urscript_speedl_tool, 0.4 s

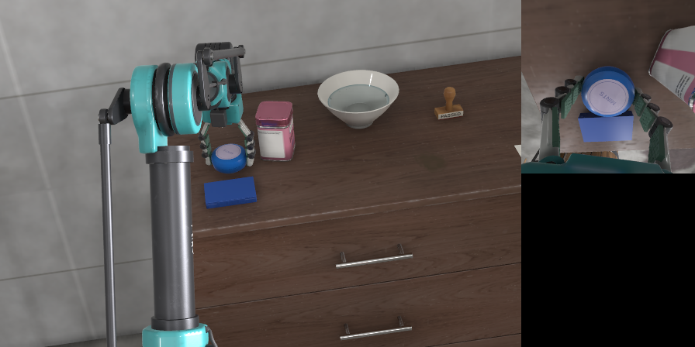R -181 1144 1588, 0 100 0, 99 0 -17, 81. Camera 1174, -6 60 80, 100 10 0

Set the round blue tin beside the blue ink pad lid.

speedl(in_tool([0.000, 0.000, 0.019, 0.00, 0.00, 0.00]), a=5)
rq_move(0)
